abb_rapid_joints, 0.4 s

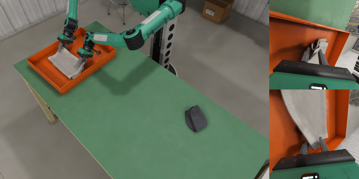R joints 71 47 -92 97 -141 51 -29, 714 -241 45, 64 8 -77, 76 10 64, 36. L joints 84 9 -111 86 43 -70 12, 688 -23 44, 64 8 -77, 76 10 64, 30. Torso joints 656. Base. Camera 1101 1018 1145, -40 -46 -79, -75 66 0
T_ROB_R: MoveAbsJ [70.7,46.8,-91.6,97.0,-141.1,51.5,-28.5], vmax, fine, tool0;
T_ROB_R: g_MoveTo 36.2;
T_ROB_L: MoveAbsJ [84.3,8.8,-111.3,85.6,42.6,-70.4,12.2], vmax, fine, tool0;
T_ROB_L: g_MoveTo 30.0;
Set_torso [656.4];
Set_base [0.0,0.0,0.0];

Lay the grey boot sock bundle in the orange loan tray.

T_ROB_R: MoveAbsJ [74.9,45.1,-92.8,94.1,-123.9,58.6,-38.2], vmax, fine, tool0;
T_ROB_R: g_MoveTo 39.9;
T_ROB_L: MoveAbsJ [84.7,9.7,-107.2,82.9,59.7,-69.6,1.0], vmax, fine, tool0;
T_ROB_L: g_MoveTo 40.4;
Set_torso [657.4];
Set_base [0.0,0.2,0.0];
